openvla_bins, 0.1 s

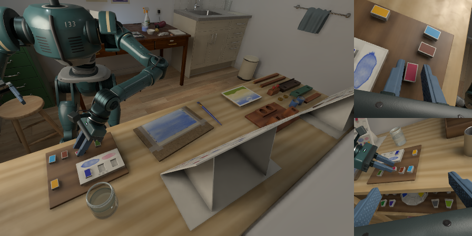R -592 -28 560, 69 71 -15, -67 55 -50, 110. L -350 110 594, -55 82 15, -66 -54 53, 28. Base. Camera 531, 7 -75 -65

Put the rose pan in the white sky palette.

128 128 128 128 128 128 255 128 129 128 128 128 128 65 128 128 128
